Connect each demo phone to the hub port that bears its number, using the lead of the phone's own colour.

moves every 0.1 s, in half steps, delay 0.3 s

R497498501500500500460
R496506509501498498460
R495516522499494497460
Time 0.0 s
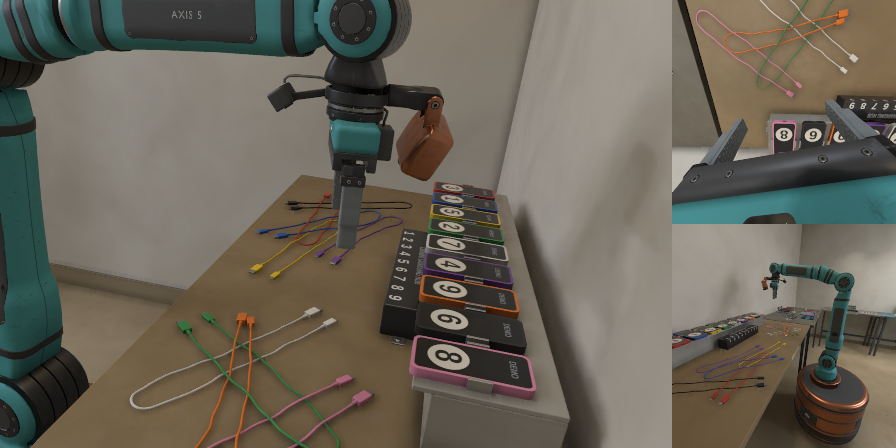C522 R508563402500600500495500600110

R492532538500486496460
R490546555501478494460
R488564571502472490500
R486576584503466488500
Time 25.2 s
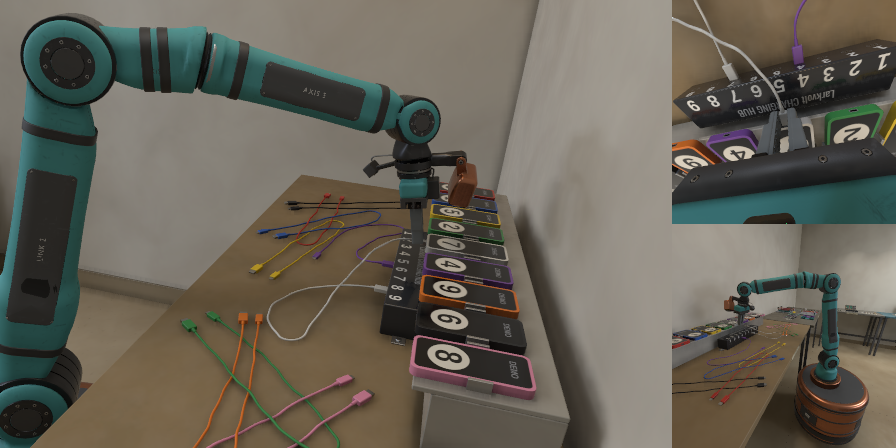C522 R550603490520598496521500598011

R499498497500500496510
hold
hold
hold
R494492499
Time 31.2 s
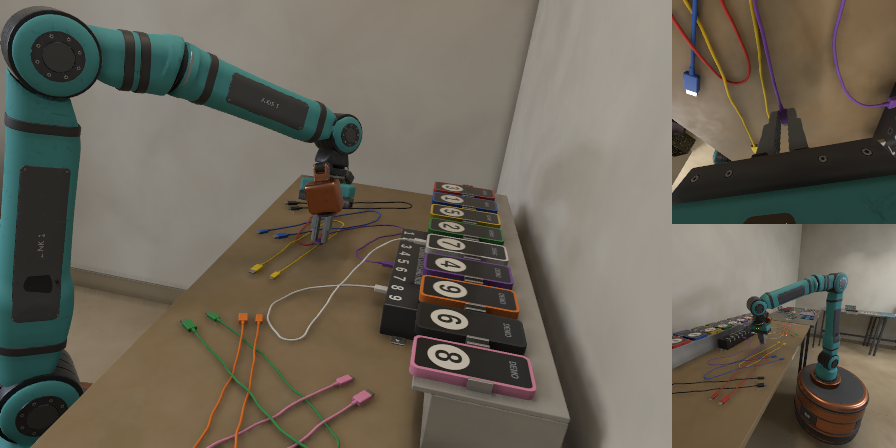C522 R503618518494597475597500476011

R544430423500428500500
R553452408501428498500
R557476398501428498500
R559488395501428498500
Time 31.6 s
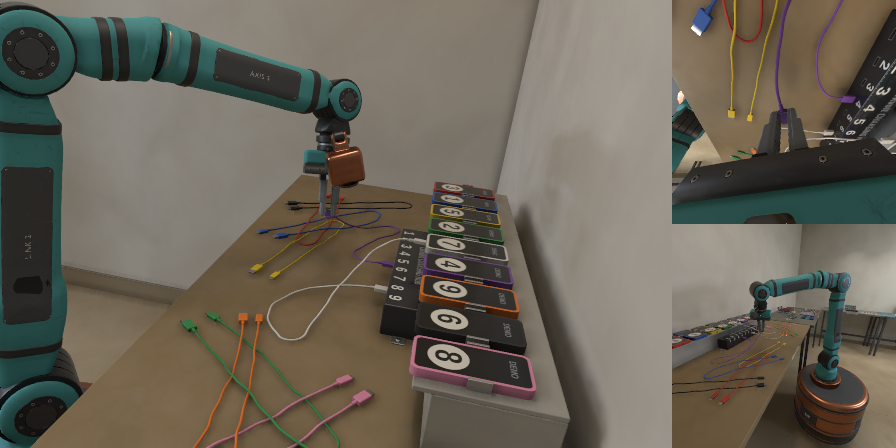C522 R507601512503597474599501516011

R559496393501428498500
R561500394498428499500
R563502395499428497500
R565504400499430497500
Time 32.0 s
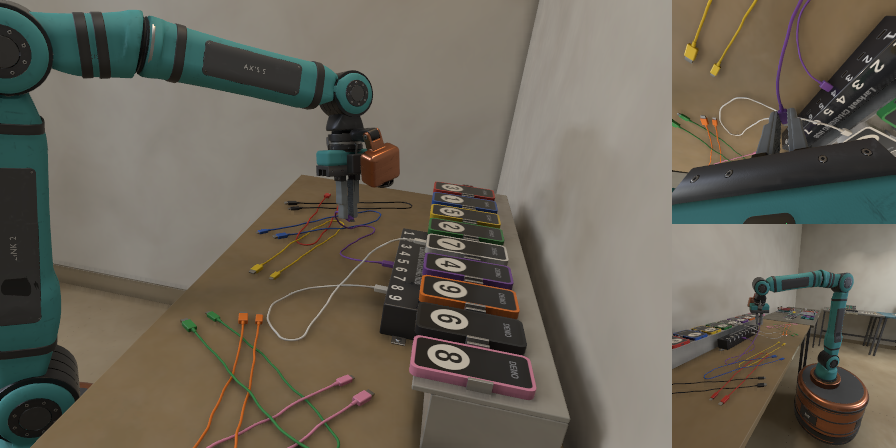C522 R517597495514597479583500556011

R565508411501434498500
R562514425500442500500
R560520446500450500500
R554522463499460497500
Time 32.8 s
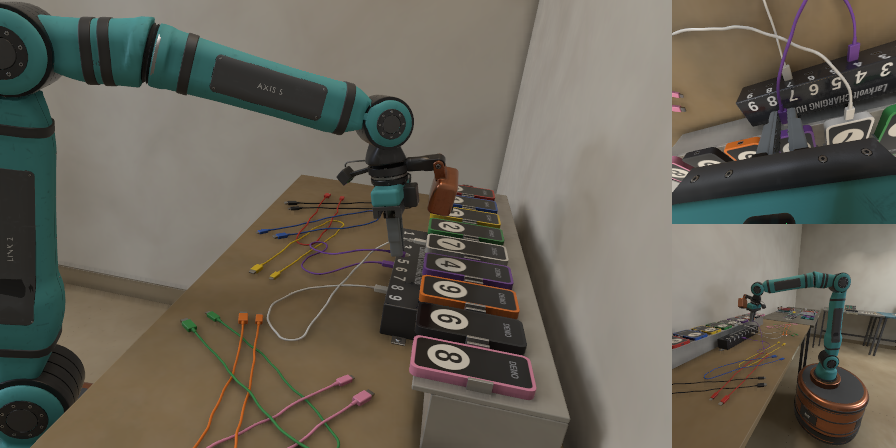C522 R539601469524597493525500597011

hold
hold
hold
hold
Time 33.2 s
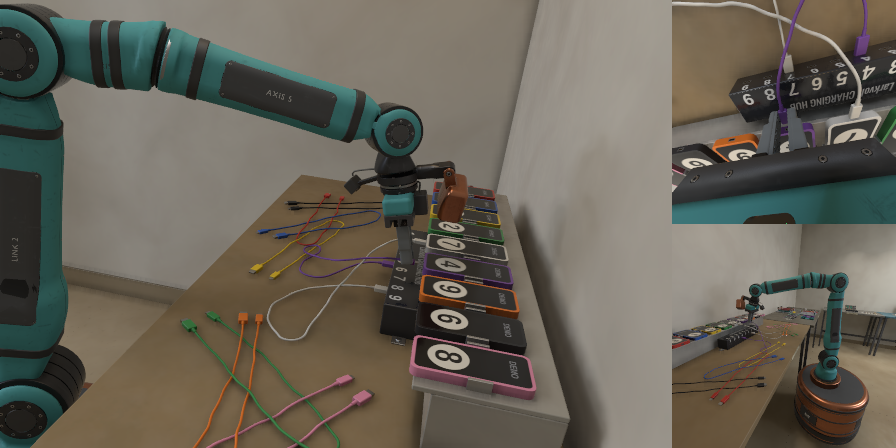C522 R542603467525597494521500598011

hold
R497498501
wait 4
R503498499
R507498499
R510498498
R511498496
R511498496
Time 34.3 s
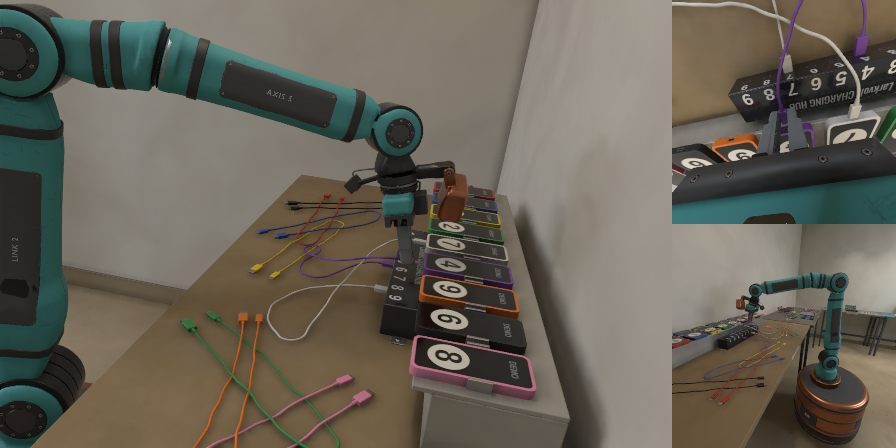C522 R542603468525597494521500598011

R511498496
R511498496
R512498497
R515498496
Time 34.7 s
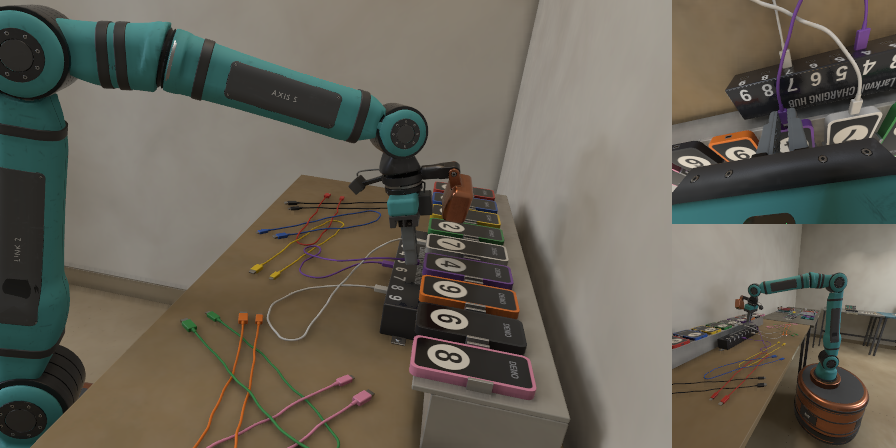C522 R544603467525597494521500598011

R517498497
hold
hold
hold
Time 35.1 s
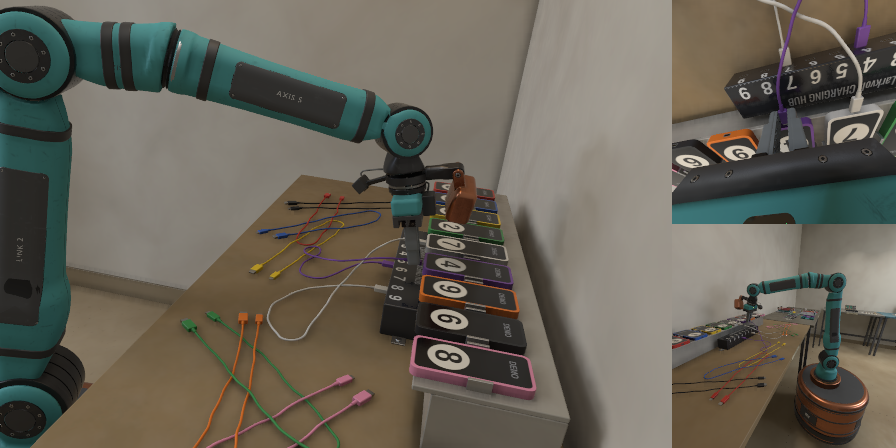C522 R545603467523597495521500598011

R505498498
R500498500500500496510
R498498499
hold
R494496499
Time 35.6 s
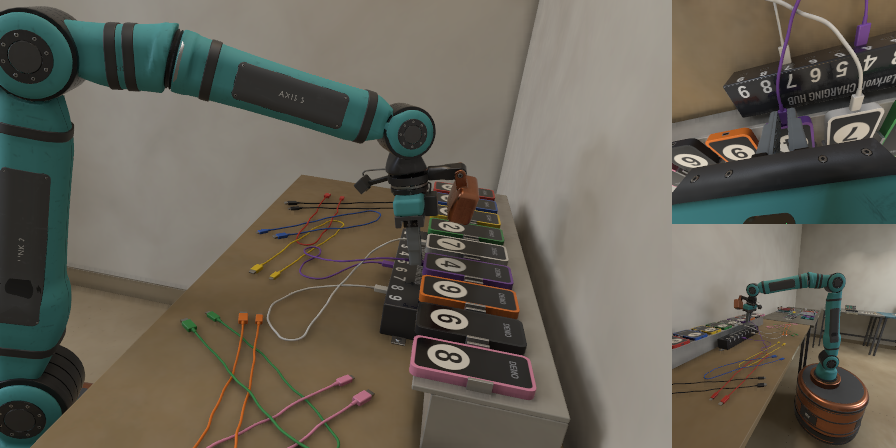C522 R546603467523597495521501598013

R496494500
R494482499
R487466494501496498500
R474458471501488498500
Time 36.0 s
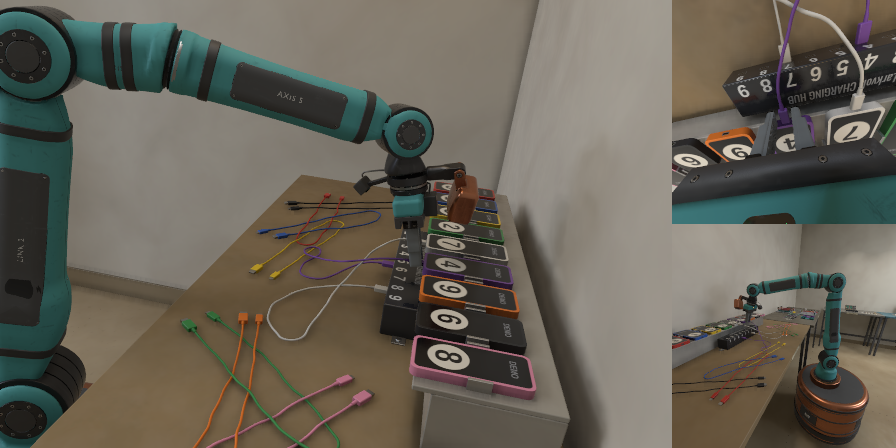C522 R546603467524597495521500598021

R464460444501476498509
R455472416501466498500
R449484394499458497500
R448496382499454497500
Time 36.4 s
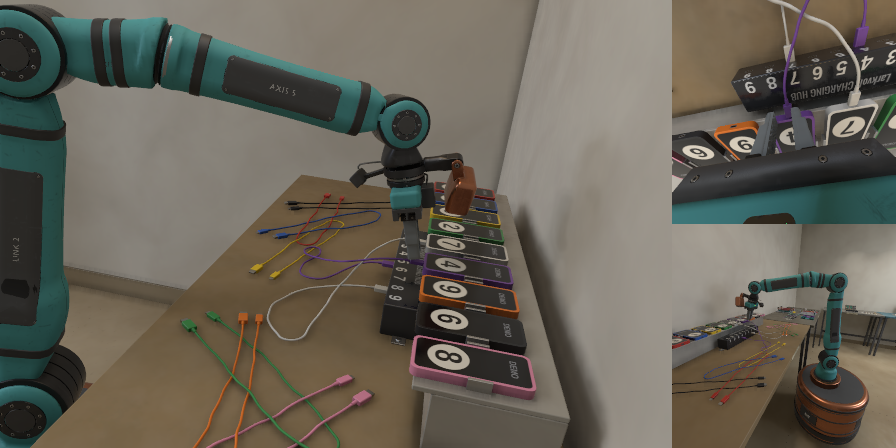C522 R544598464525597496517500599021

R447502379499452497500
R448504378499452497500
R448504378499452497500
R448504378499452497500
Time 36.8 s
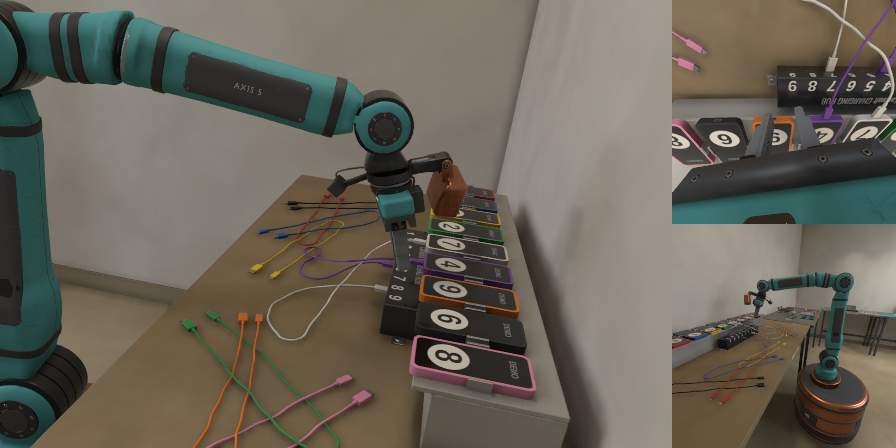C522 R535596446527596503492500600030

R447506379501452498500
R447512379501452498500
R450522383501452498512
R458540404501454498500
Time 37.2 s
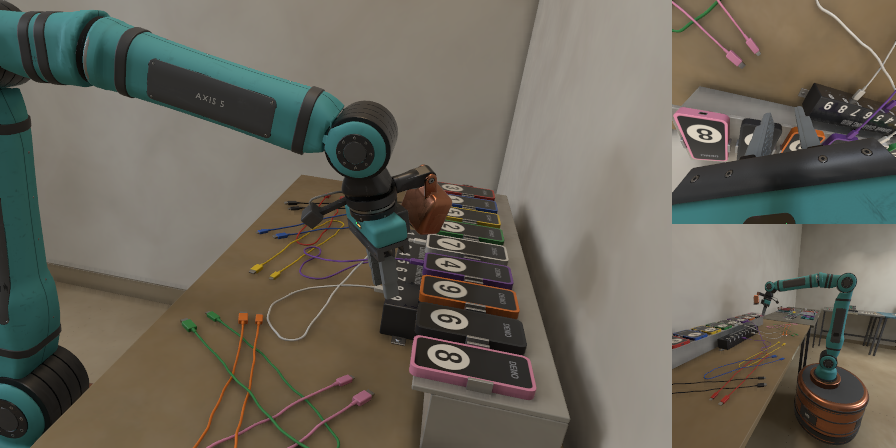C522 R527597425527596511463500593030

R468558431500458500500
R482570461498464499500
R490570482498470499500
R497558497500480500500
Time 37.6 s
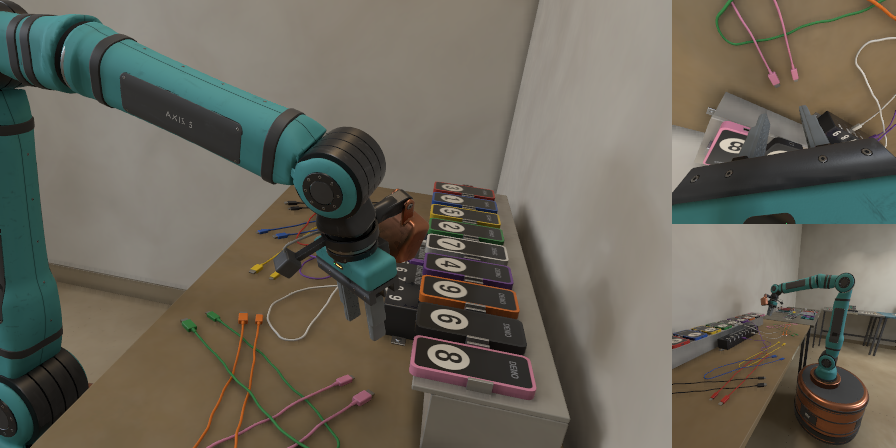C522 R519602406524595519439499579042

R497542501500488500500
R497522501500494500500
hold
hold
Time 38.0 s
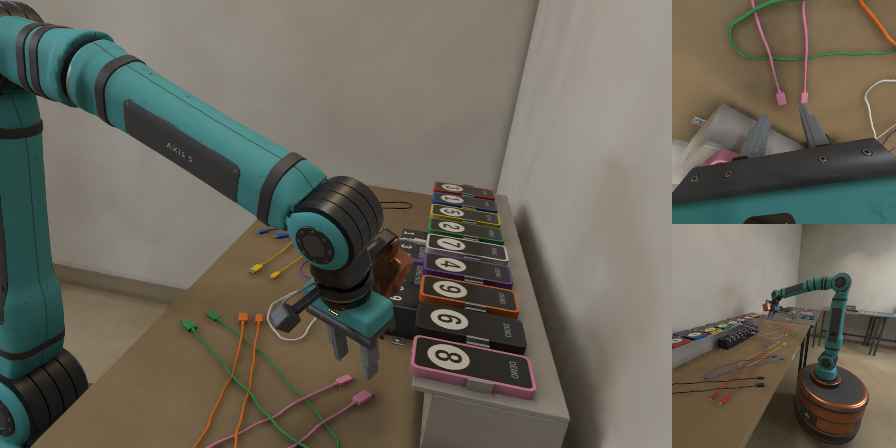C522 R518614402521595523426500568042

hold
R499498502
hold
hold
R500498504
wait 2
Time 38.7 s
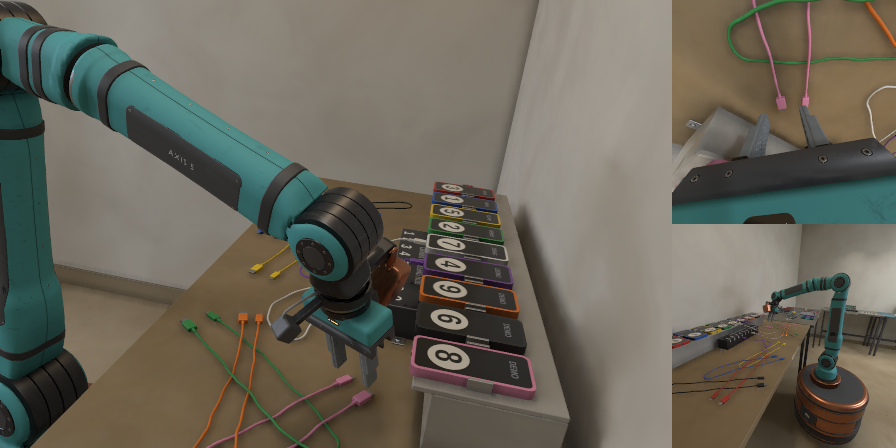C522 R518616402520595523425500566042

hold
hold
R500506500507502494488
R500516500515502487500
R503528499523504478500
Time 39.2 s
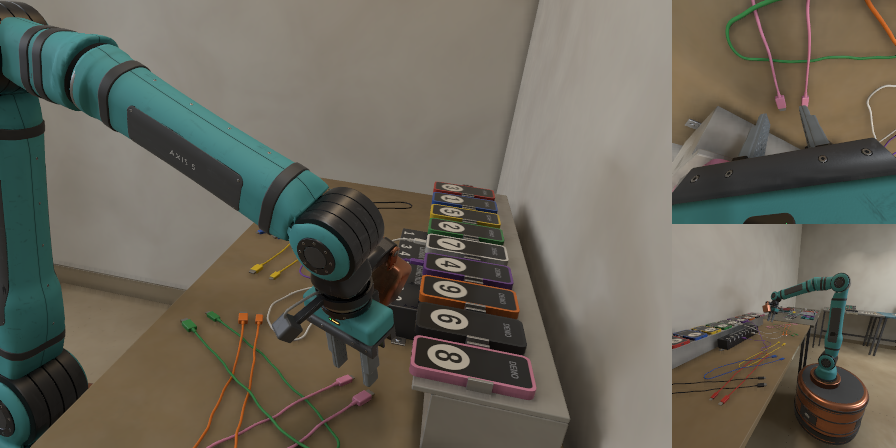C522 R518616403520595523425500566042

R505536502528506471500
R509540504528506471500
R512538508524506476500
R511534509
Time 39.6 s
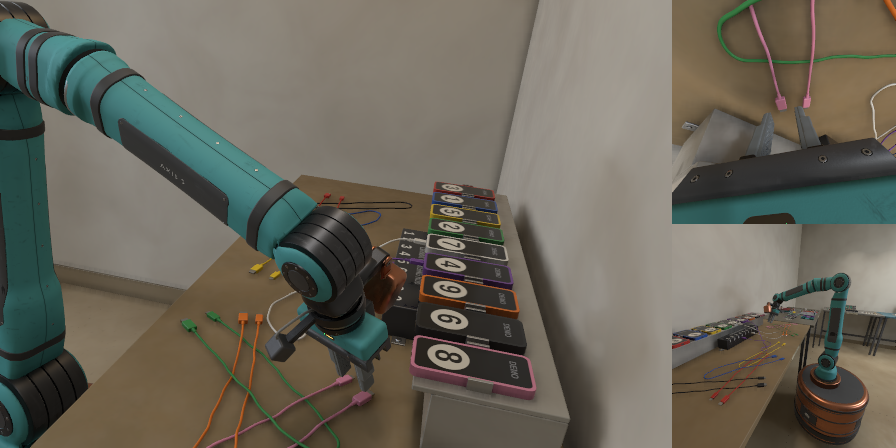C522 R518619402528590532426500567030

R509528513
R506516511
R501506507501500498470
hold
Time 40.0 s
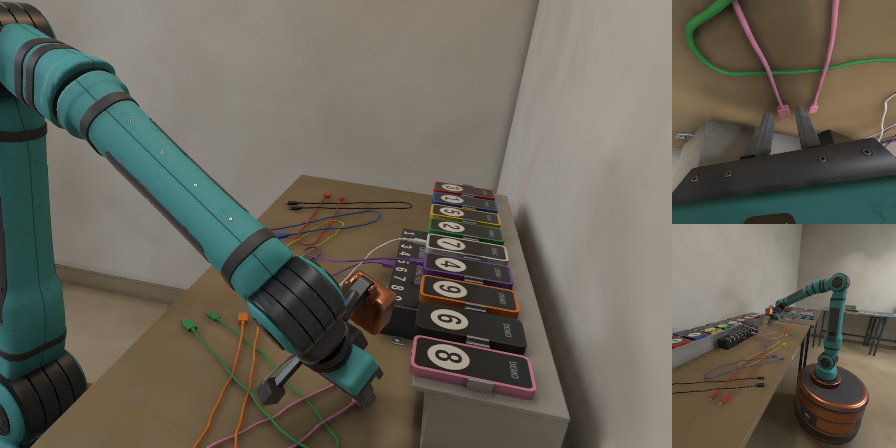C522 R521626403540581542428500570030

hold
hold
hold
hold
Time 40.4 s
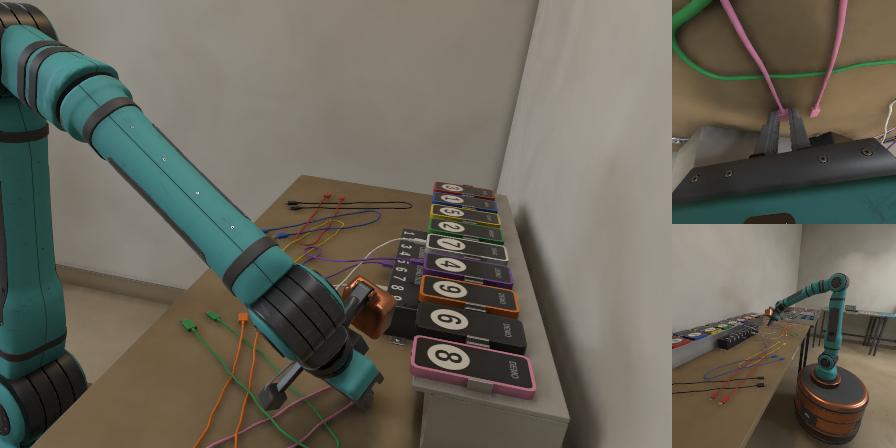C522 R521628404541581542428500570015

R499480502
R499462502500502500500
R499436502500508500500
R498416504500516500500
R499396513500526500500
R498388528501532498500
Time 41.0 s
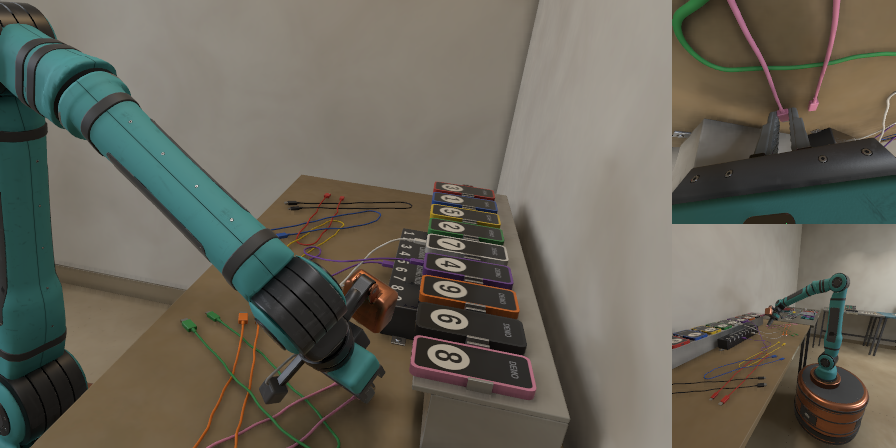C522 R521624404541581542429500570015

R499394555501536498500
R499410579499536497500
R499438603499538497500
R500462616502536496500
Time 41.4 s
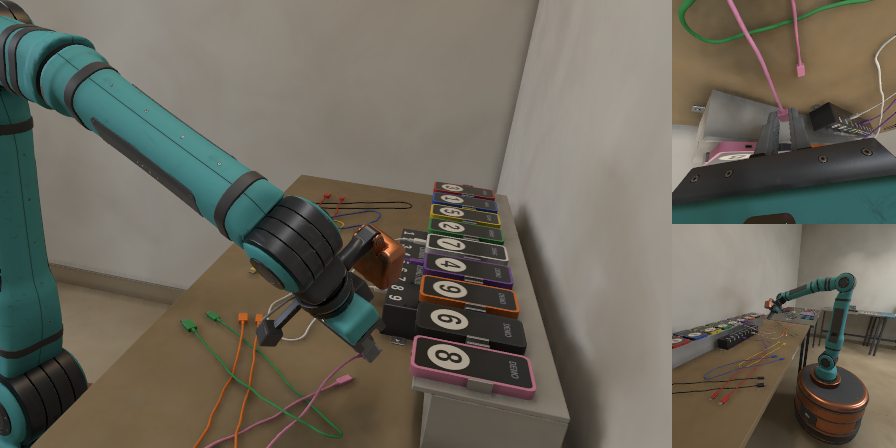C522 R521607407547581535440500580015

R499482624502536496500
R500492627502536496500
R498496626501536498500
R500498627501536498500
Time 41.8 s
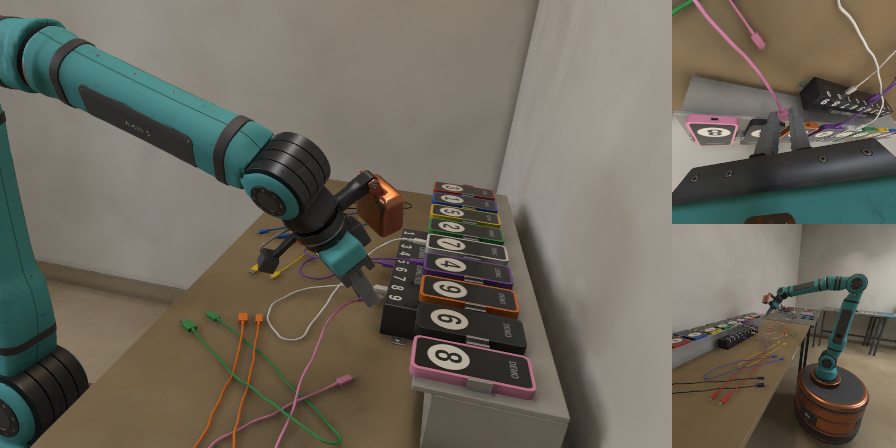C522 R522597424555580524460500592015

R500502625501536498500
R499510623502536496500
R500530612502536496500
R499554594502536496500
